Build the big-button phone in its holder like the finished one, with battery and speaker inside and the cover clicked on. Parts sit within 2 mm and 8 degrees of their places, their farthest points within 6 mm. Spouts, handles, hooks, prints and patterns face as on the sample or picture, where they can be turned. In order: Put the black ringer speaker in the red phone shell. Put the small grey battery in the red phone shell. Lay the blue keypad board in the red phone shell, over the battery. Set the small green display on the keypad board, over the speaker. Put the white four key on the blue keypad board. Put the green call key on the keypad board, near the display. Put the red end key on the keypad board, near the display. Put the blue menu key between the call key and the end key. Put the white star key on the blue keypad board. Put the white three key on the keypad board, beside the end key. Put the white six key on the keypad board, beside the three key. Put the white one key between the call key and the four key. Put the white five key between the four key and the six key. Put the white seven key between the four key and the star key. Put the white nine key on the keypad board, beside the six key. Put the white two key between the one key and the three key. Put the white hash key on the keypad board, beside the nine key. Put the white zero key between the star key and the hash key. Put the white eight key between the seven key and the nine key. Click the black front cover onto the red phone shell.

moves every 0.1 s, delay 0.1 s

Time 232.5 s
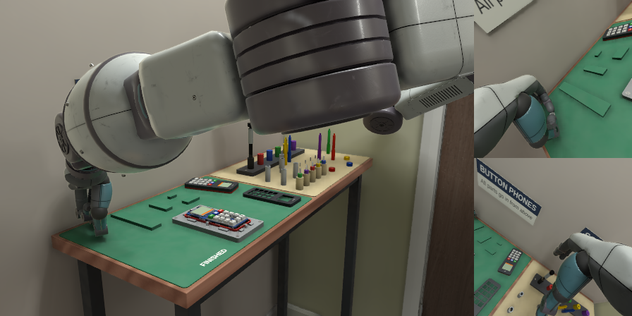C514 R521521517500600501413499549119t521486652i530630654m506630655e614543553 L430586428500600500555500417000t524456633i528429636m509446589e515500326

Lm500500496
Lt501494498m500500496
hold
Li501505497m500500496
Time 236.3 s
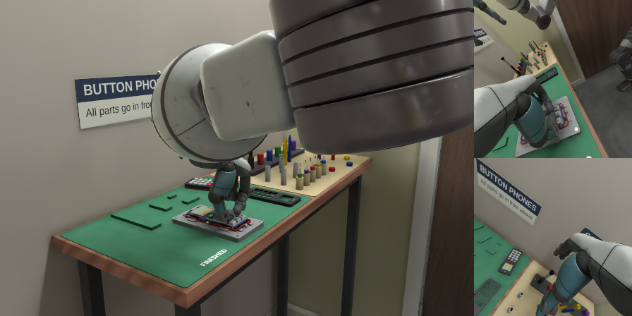C514 R521521517500600501413499549119t521486652i530630654m506630655e614543553 L497580433500600500453500412000t524456634i527429636m509445579e523500312

Lt500501500i500499500m500501500
Lm500501501
Li500499500
hold
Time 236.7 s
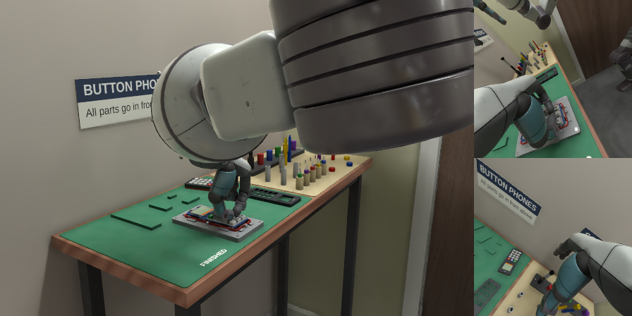C514 R521521517500600501413499549119t521486652i530630654m506630655e614543553 L497580433500600500453500412000t524456634i527428635m509445579e523500312

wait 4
Li500499500
Lm500500501
Lm500500503
Lm500500506
hold
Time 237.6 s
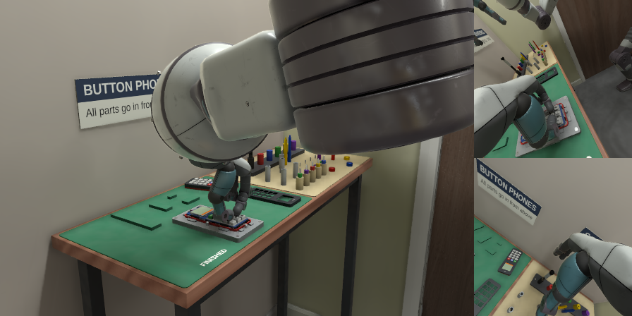C514 R521521517500600501413499549119t521486652i530630654m506630655e614543553 L497580433500600500453500412000t524457634i527427635m509445582e523500312

hold
hold
hold
L500498500
L500496500
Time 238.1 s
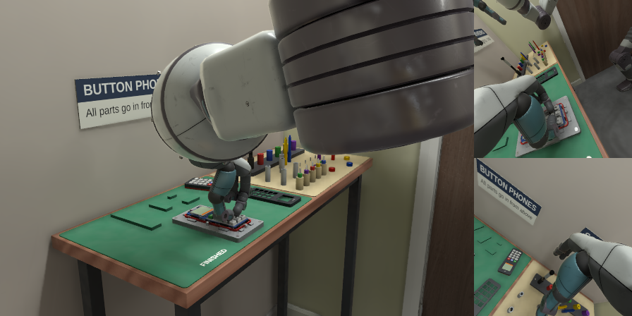C514 R521521517500600501413499549119t521486652i530630654m506630655e614543553 L497580433500600500453500412000t524457634i527427635m509445586e523500312

L500493500m500501503
L500491500t500502499i499498500m500500505
L501490502t500505499i499495500m500500505
L502491504499501499500t500508500i499492500m499500504
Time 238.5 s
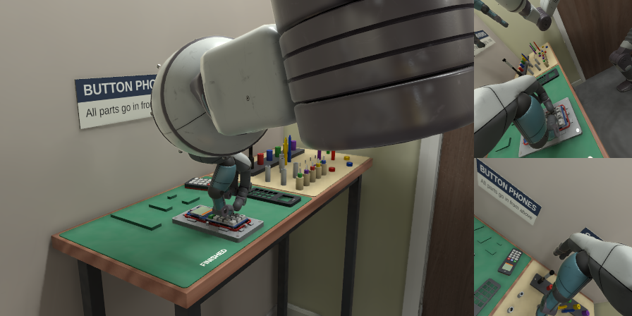C514 R521521517500600501413499549119t521486652i530630654m506630655e614543553 L497577433500600500453500412002t524458633i527425635m509446589e523499312

L503493508t500510502i499490500
L504493512499501498500t500511502i499490500
L505494514499500498500t500511501i499490500
L505494515499500498500t499511503i498490504e492497513
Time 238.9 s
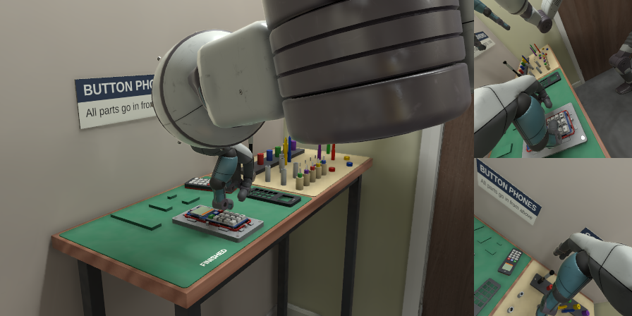C514 R521521517500600501413499549119t521486652i530630654m506630655e614543553 L499574437502600499452500412020t524470635i525413635m508446592e521499314

L506496515498501498500t499508504i498493505
L506497516498501498500i499496504
L506499516499501498500
L506498516499501498500t499500500
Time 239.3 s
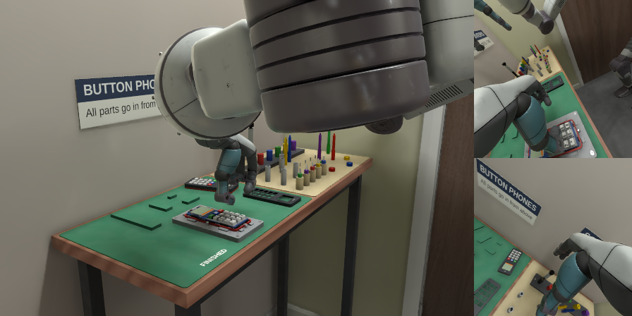C514 R521521517500600501413499549119t521486652i530630654m506630655e614543553 L501573443505600496452499413034t523480639i523404640m508446592e518498320

L506499515499500498500
L506500515499500498500t501500500
L505502513499500498500
L505502512499501498500
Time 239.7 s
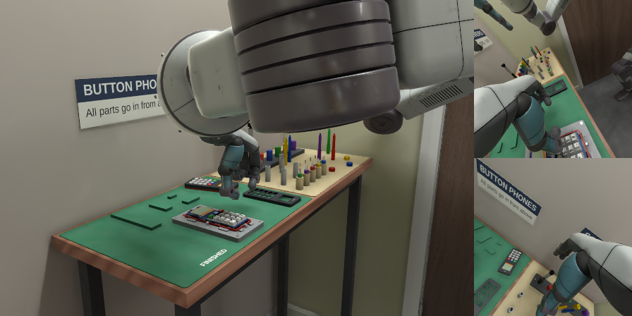C514 R521521517500600501413499549119t521486652i530630654m506630655e614543553 L504573449507600495451499413034t523480639i523404641m508446592e515499325

L503502508e496499509
L502502505
hold
hold
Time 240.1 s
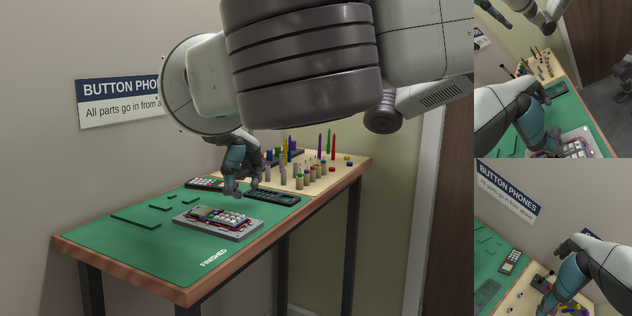C514 R521521517500600501413499549119t521486652i530630654m506630655e614543553 L505573452509599494450499413034t523480639i523404641m508446592e514500329

hold
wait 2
L503500507499500498500
L507500515498501496500
L513503530495503493500
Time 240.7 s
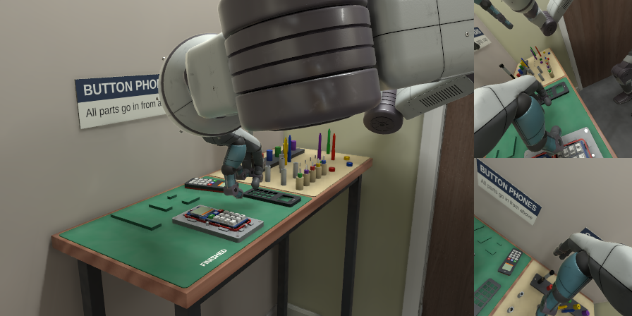C514 R521521517500600501413499549119t521486652i530630654m506630655e614543553 L506573453510599493450499413034t524480639i523404641m508446592e513500330

L517507542493504490500e484508552
L520510547492504489500e484509560
L518511542493503491500e489509554
L514510530495502493500e494509540
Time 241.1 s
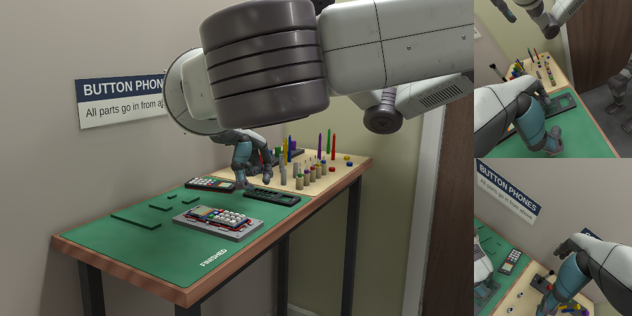C514 R521521517500600501413499549119t521486652i530630654m506630655e614543553 L513576469523596483446498416034t524480639i523404641m508446592e508503349

L509508518497501496500
L504505508
hold
L500500500
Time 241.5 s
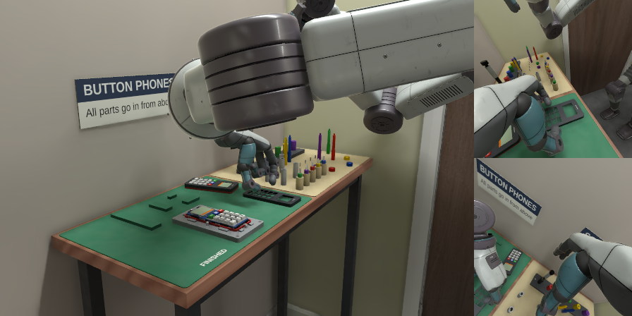C514 R521521517500600501413499549119t521486652i530630654m506630655e614543553 L517579475527594479444497417034t524480639i523404641m508446592e506506361

hold
hold
hold
L502504503
L504507505
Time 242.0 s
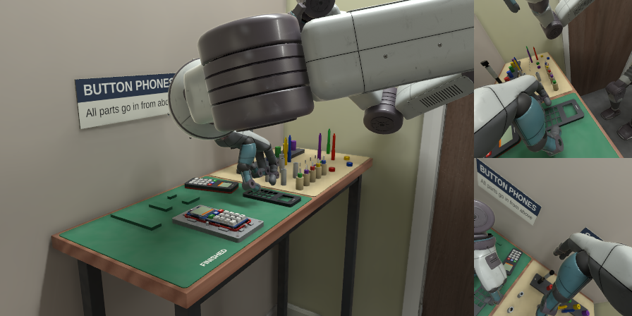C514 R521521517500600501413499549119t521486652i530630654m506630655e614543553 L517579475527594479445498417034t524480639i523404641m508446592e506506361

L504510506
L503510505
L502509503
L501507502
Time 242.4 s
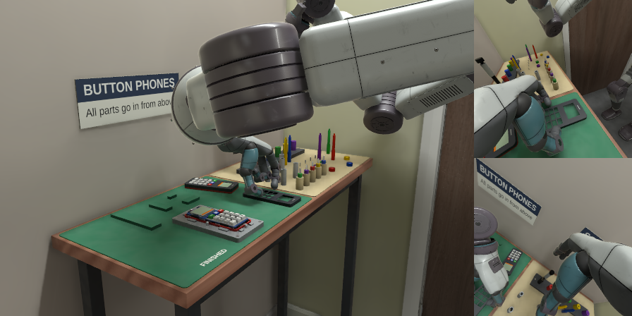C514 R521521517500600501413499549119t521486652i530630654m506630655e614543553 L518583478527594479444497417034t524480639i523404641m508446592e506508363

L500505501
L500504500
L500502500
hold
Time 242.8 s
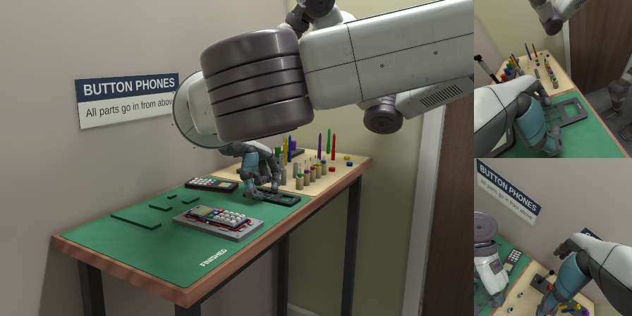C514 R521521517500600501413499549119t521486652i530630654m506630655e614543553 L518585478527594479445498417034t524480639i523404641m508446592e507509363

Lt500498497i500502497
Lt500495494i501505494
hold
Lt500500501i500499500
Lt500498502i501504500m500500499
Lt500494501i501508499m501500496
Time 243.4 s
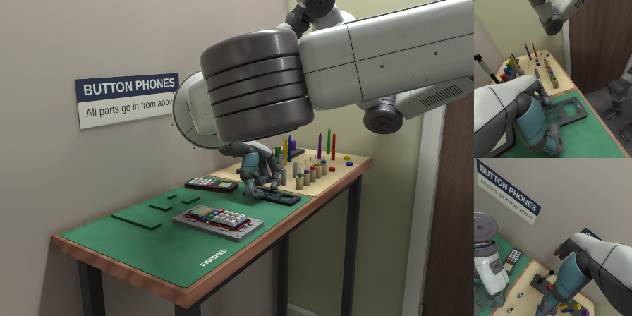C514 R521521517500600501413499549119t521486652i530630654m506630655e614543553 L518585478527594479445498417031t524477635i524406636m508446592e507510363

Lt500490499i501511498
Lt501489498i501510498m500500496
Lt501489497i502510497m500500496
Lm500500496
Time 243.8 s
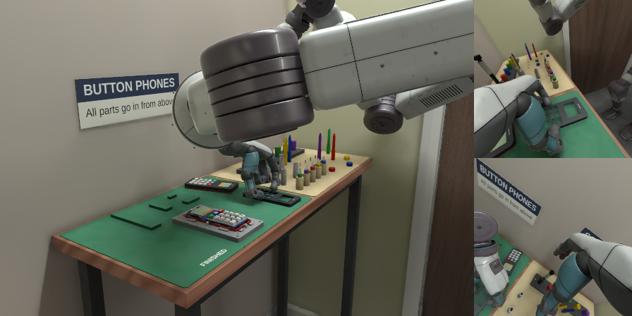C514 R521521517500600501413499549119t521486652i530630654m506630655e614543553 L518585478527594479445498417030t524477637i524407637m509446588e507510363

Lm500500496
Lm500500496
L500499500
L500497500m500499497
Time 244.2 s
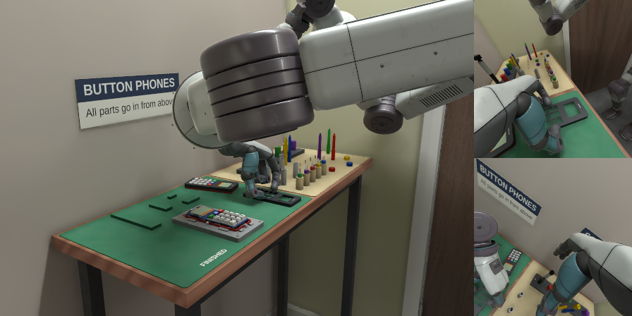C514 R521521517500600501413499549119t521486652i530630654m506630655e614543553 L518585478527594479445498417030t524477637i525407637m509446583e507510363

L500495500
L500492500
L500490499500498499500m500499498e499493496
L498489497500494499500
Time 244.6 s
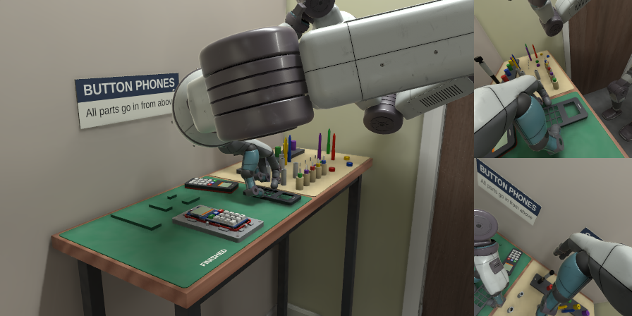C514 R521521517500600501413499549119t521486652i530630654m506630655e614543553 L518583478527594479445498417031t524477637i525407637m509445580e506509363

L495490492500485500500
L491490487500476500500
L489491482500467500500e508486448
L488492479501462500500e511481443
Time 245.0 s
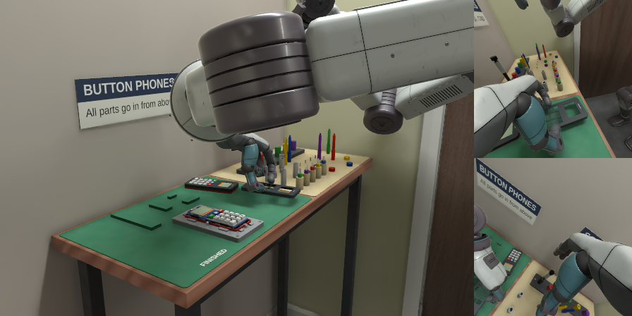C514 R521521517500600501413499549119t521486652i530630654m506630655e614543553 L517579476531594484461497408031t524477637i525407637m509444578e507506354

L489493479501461501500
L490493481501463500500
L491494483501466500500
L491496484500468500500
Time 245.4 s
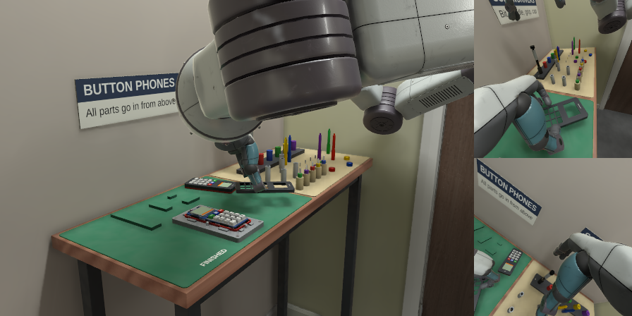C514 R521521517500600501413499549119t521486652i530630654m506630655e614543553 L512576468534594502512498401031t524477637i525407637m509444578e512498333

L492496484500469501500e515500468
L493497484500469501500e517516471
L492498483500468500500e517521474
L491498483500466500500
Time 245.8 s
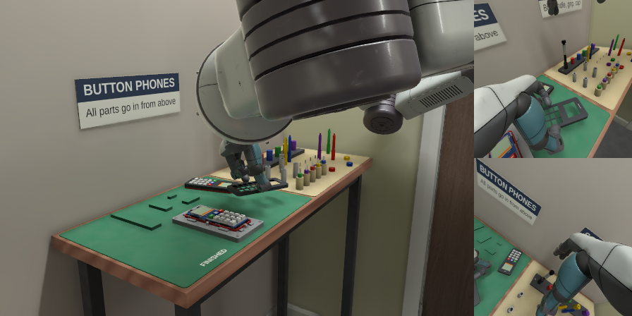C514 R521521517500600501413499549119t521486652i530630654m506630655e614543553 L509574463530594516553498415031t524477637i525407637m509444578e518498320

L490498483500463501500
L491498482500460501500
L491499481500459501500
L491499481500459501500e498512507
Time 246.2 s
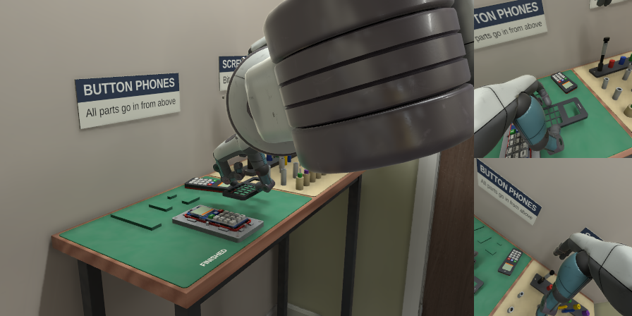C514 R521521517500600501413499549119t521486652i530630654m506630655e614543553 L505573456518594529588498452031t524477637i525407637m509444578e523504313

L490500481499459501500e493512516
L491501483499459500500e490515524
L491502483498459500500e488517530
L492503483498459500500e485512535
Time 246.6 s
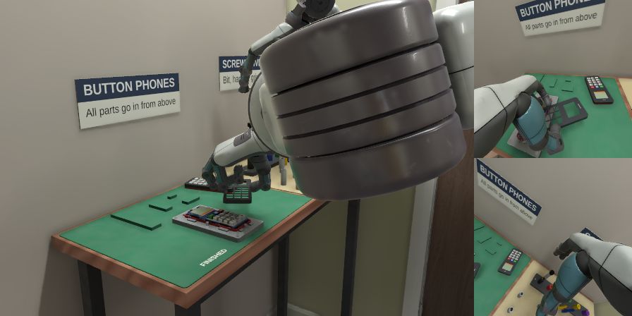C514 R521521517500600501413499549119t521486652i530630654m506630655e614543553 L500572449499593536600499506031t524477637i525407637m509444578e521509317

L491502483498458500500e484511538
L491503484498459500500e486514538
L492503486498464499500e490517535
L494503488498470499500e493515529
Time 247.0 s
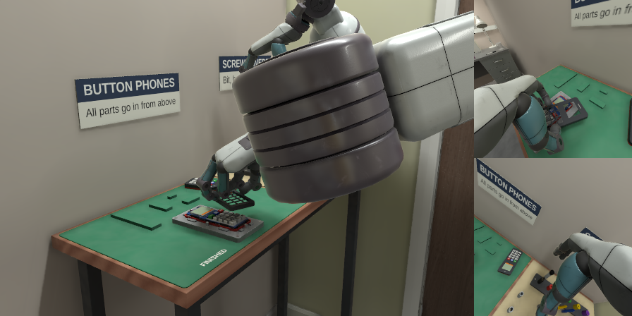C514 R521521517500600501413499549119t521486652i530630654m506630655e614543553 L495573442480593530581498559031t524477637i525407637m509444578e517514330

L496504491498478499500e494508522
L497503495498486500500e495501516
L498502498498493500500
hold
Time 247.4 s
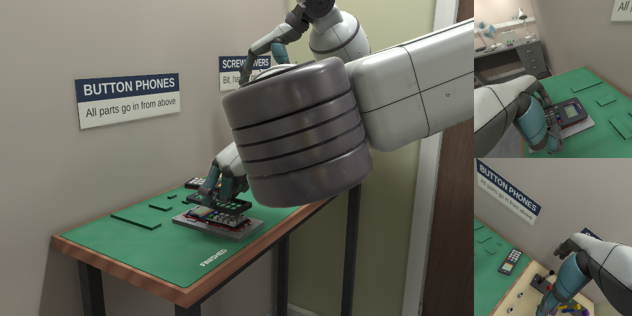C514 R521521517500600501413499549119t521486652i530630654m506630655e614543553 L493574438472593522558498582031t524477637i525407637m509444578e514517337

hold
hold
hold
L500503498
L500507497500499500500
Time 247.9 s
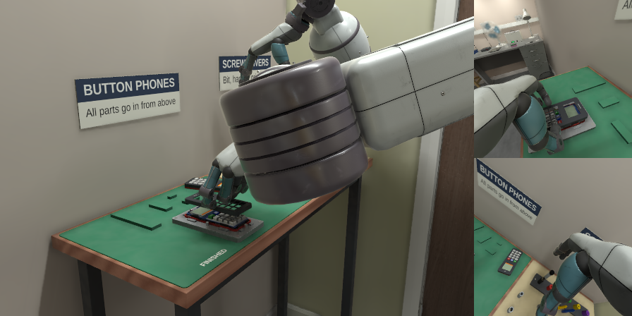C514 R521521517500600501413499549119t521486652i530630654m506630655e614543553 L493574437472594520556499583031t524477637i525407637m509444578e514517339

L500510497
L499510498500499500500
L499508499
L500507500
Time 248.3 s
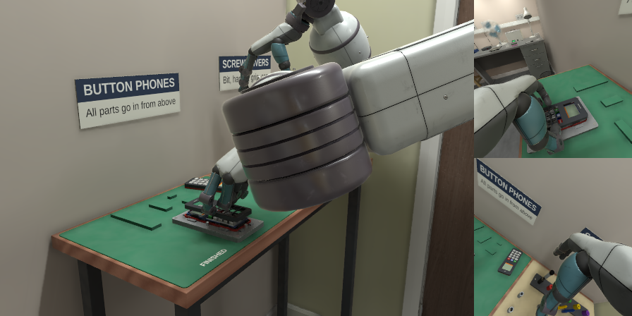C514 R521521517500600501413499549119t521486652i530630654m506630655e614543553 L493577436472594520555499584031t524477637i525407637m509444578e515519338

L501505500
L500505500
hold
hold
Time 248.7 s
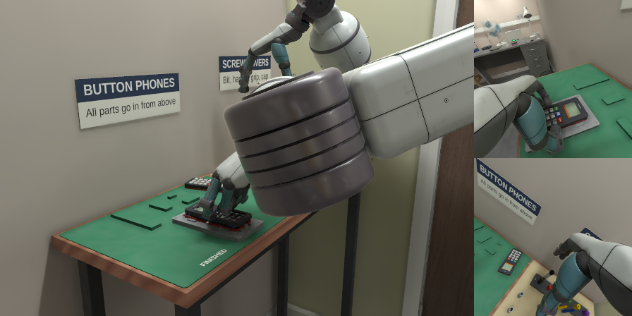C514 R521521517500600501413499549119t521486652i530630654m506630655e614543553 L493580436472594520555499584031t524477637i525407637m509444578e515520338

L500500501
L500500502
hold
hold
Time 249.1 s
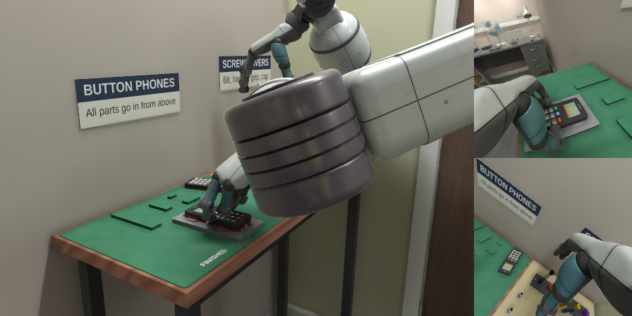C514 R521521517500600501413499549119t521486652i530630654m506630655e614543553 L492580437472594520555499584031t524477637i525407637m509444578e515520338

L500500499
L501500497
hold
hold
L500500500
